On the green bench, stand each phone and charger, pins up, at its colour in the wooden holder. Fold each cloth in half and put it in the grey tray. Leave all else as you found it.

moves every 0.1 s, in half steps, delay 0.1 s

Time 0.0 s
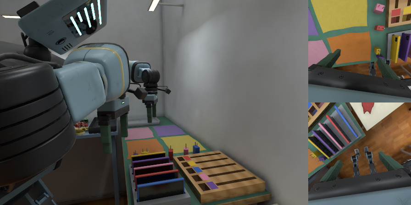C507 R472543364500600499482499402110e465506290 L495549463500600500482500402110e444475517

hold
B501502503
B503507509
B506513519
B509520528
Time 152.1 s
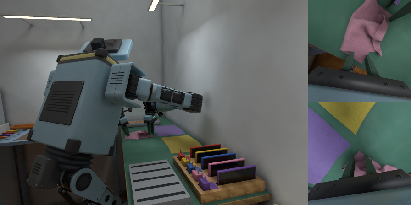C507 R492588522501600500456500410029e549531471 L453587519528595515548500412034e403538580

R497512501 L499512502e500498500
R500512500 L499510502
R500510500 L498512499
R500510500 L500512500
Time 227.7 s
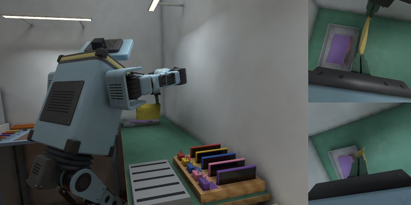C507 R505547580511598517520514403002e535495503 L470546574544587522520514403002e379518595

hold
hold
hold
hold
R496500505502500501500 L496500505502500501500
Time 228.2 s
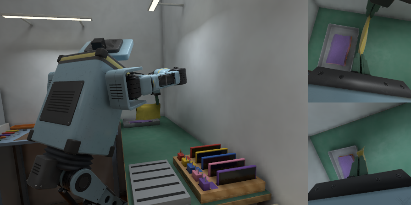C507 R505547580511598517520514403002e535495503 L470546574544587522520514403002e379518595

R493500512 L493500512
R487500519504500502500 L487500519504500502500
R484500521505498502500 L485500524505498502500
R482500527507498503500 L482500527507498503500
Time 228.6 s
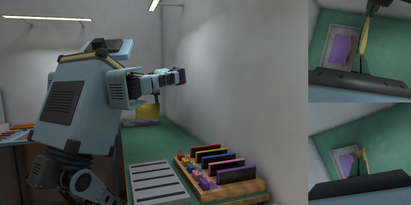C507 R504547582510598518520516403002e534496504 L468546576543587523520516403002e377518595

R479500532510500502500 L479500532509498504500
R474498539512500503500 L474498539512498503500
R469498545511498505500 L470498544512500503500
R467500549513498506500 L467500549513500506500
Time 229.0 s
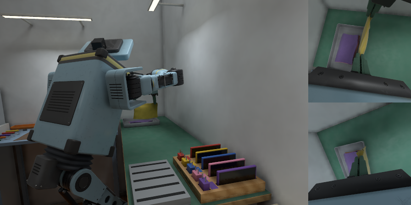C507 R499547589508597525520523405002e531497507 L464546583541586529521522405002e372517596

R466500553515498505500 L466502553515498506500
R468502553515498505500 L468502552515498506500
R470504552515498506500 L471502551515498506500
R474506550515500505500 L476504550515498505500
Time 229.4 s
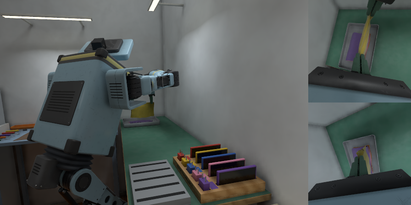C507 R492547600504594534521532408002e525499513 L457546594537585538520532408002e365516596

R479506548515500505500 L479506548514500504500e474494499
R482508547514500504500 L480510546514500504500e474494499
R484510546514500502500 L483510547514500502500
R485512544516500503500 L486514546516500503500
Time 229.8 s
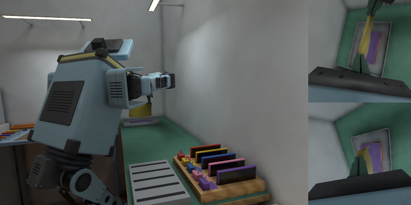C507 R488548611501590543519542411002e520502517 L452547604534581547519542412002e359515596

R490512543516500503500 L490514543514500502500
R491512540514500504500 L489512539514500504500
R493512536512500503500 L491510535512500503500
R492510527510500502500 L494508528510500502500
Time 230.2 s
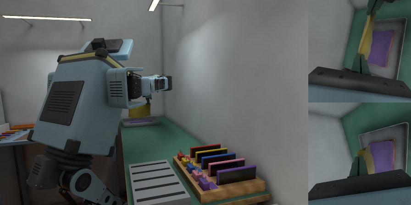C507 R485551620499585552518552416002e515505520 L450550614533577555518552416002e356516596

R495506522508500501500 L495508522508500501500
R497504516506500501500 L495506515
R497504512 L497504512504500502500
R499502506502500501500
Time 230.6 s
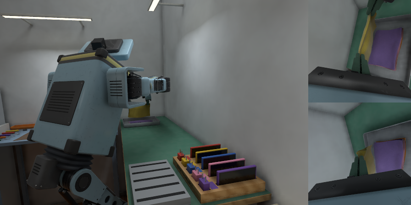C507 R484552624498582557518556419002e513507522 L449551618532574559518556419002e355517596

L499500502
R500500500
hold
hold
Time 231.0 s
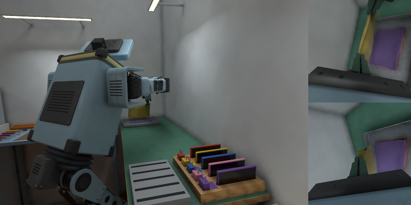C507 R484553626498582558518557420002e512508522 L448552619532574560517557420002e355517596

hold
hold
hold
hold
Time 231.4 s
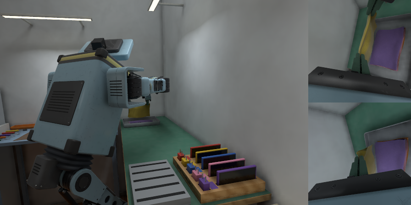C507 R483553626498582558518557420002e512508522 L448552619532574560517557420002e355517596

hold
hold
L500502500
R501506498 L501506498
R501514498 L499514497
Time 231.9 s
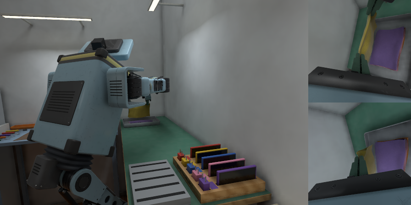C507 R483553626498582558518557420002e512508522 L448552619532574560517557420002e355517596

R500522496 L500520496
R501524494 L500524496
R500526491 L500528491
R500528489 L501530487
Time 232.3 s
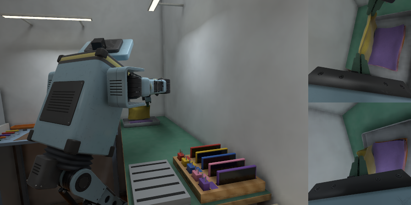C507 R484557625498582558518557420002e513510521 L448556619532574560518557420002e355519595

R503530484498500499500 L504530482498500499500
R506532476 L506532476496500498500e507510499
R506532472496500500500 L505532474496500498500
R506534472496500500500 L506532472496500498500
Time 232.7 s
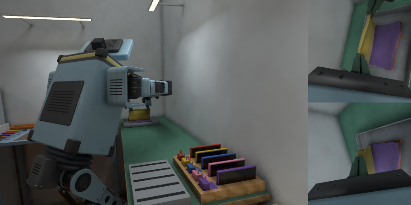C507 R484563621498582557518556419002e516513519 L449562615532574559518556419002e355522595

R506534472496500500500 L507534470496500500500
R506532472496500498500 L506532472496500500500
R507528475495500498500 L507528475496500498500
R507528475494500499500 L505528474496500498500
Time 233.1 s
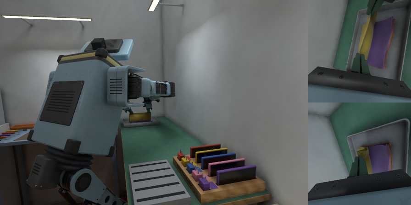C507 R486571614499584554518553418002e520515517 L450570608532576556518553417002e357526594

R505524474494500499500 L505524474494500499500
R508524473495500498500 L506524472494500499500
R505522474495500498500 L508524473494500499500
R507524475494500499500 L505524474495500498500
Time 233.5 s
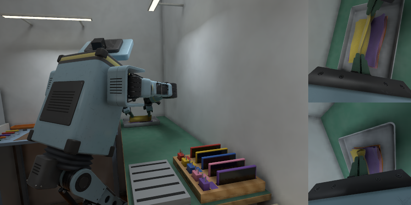C507 R487576609500586550519550415002e522517514 L452575603533578553519550415002e359529593

R507524475494500499500 L505522474495500498500
R507524475494500499500 L506522472494500499500
R504520476 L506520476496500500500
R505516478496500498500 L504518480496500498500
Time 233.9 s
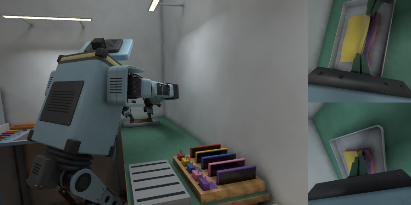C507 R488581604500588547519546413002e525519512 L453579598534580550519546413002e360533592

R503514484 L505514485496500498500
R502510490498500499500 L502508490
Le504496502
L501502498
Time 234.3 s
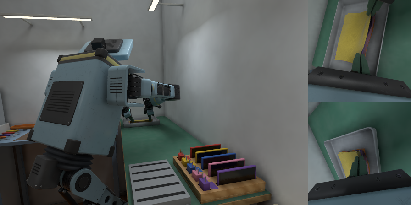C507 R489584600501589545519544412002e527520511 L453583594534581548520544412002e361535592

hold
hold
R500500500500500500516 L500500500500500500516
hold
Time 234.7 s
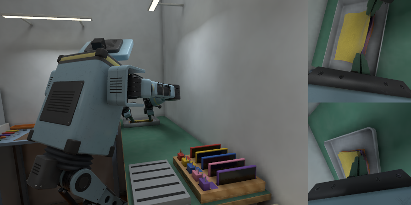C507 R489584600501589545519544412002e527520511 L454583594534581548520544412002e362534592

hold
hold
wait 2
R500498500 L500498500
R500492496 L502492496
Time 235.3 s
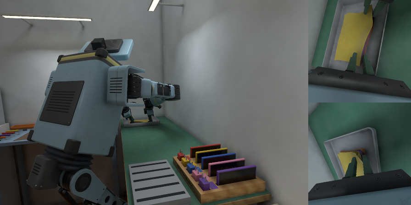C507 R489584600501589545519544412018e527520511 L454583594534581548520544412018e362534592

R501484492e508482497 L501484494
R503474488 L503474488
R504468486497500501500 L504468486
R503464484496500500500 L504464482496500500500
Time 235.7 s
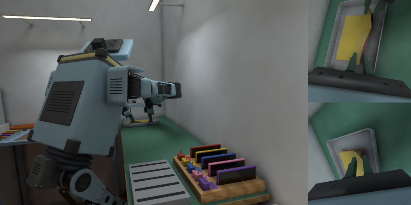C507 R489580598501589545519544412018e528517510 L454579592534581548519544412018e362533592

R503462479492500499506 L503462479491500500506
R502456475487498501500 L502456475487498501500
R501452468482498501516 L501450468482498501516
R500448456480498500500 L498448455479498502500e512474507
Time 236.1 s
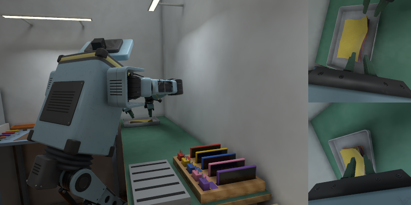C507 R490571593500592538520538409031e530512508 L454570587534584542520537409031e364530593

R496450444478498501515 L495450443478498501515e517474505
R495454432478498501500 L491454432479498504500
R495458428479498502511 L487458426480498506511
R495462432481500503500 L487462431481498505500
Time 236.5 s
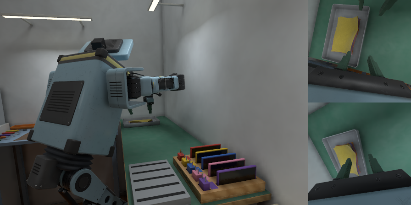C507 R489561581499597524521524405057e533504506 L452559574532590529521523405057e368525594

R494468440484500502507 L490468439483498503507
R493474451487500501500 L491474450488498503500
R495480461488500501500 L493480462490498502503
R499486473491500500500 L495486472492500503500e510484502
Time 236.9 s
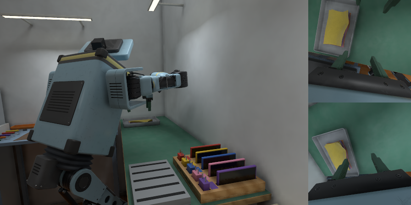C507 R487554569498599514521514403067e536500502 L450553562529594520522514403070e374524594

R498490484 L497490481495500502500e505478504
R497496492 Le500484504
R500500496497498501503
hold
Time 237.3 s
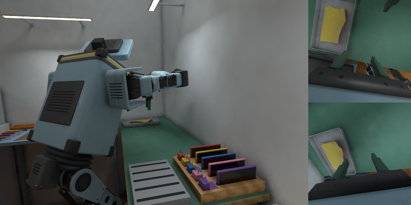C507 R487552565498599511521511403067e537498500 L449551559528595517522511403070e375520595

R502500501500500500500
hold
hold
hold
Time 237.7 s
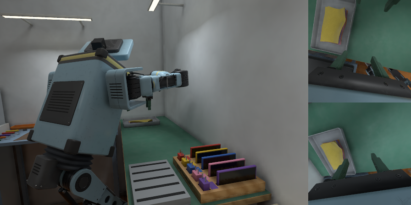C507 R487552566498599510522511403070e537499500 L449551559528595517522511403070e375520595

hold
hold
hold
hold
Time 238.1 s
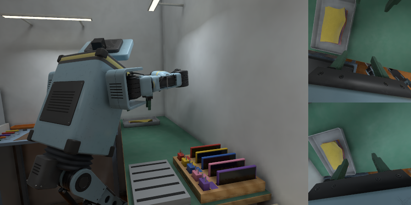C507 R487552566498599510522511403070e537499500 L450551559528595517522511403070e375520595

hold
hold
hold
hold
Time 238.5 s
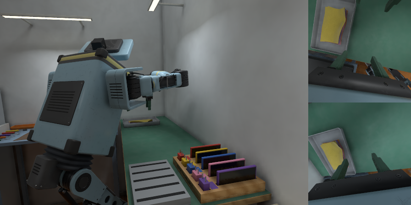C507 R487552566498599510522511403070e537499500 L449551559528595517522511403070e375520595

done
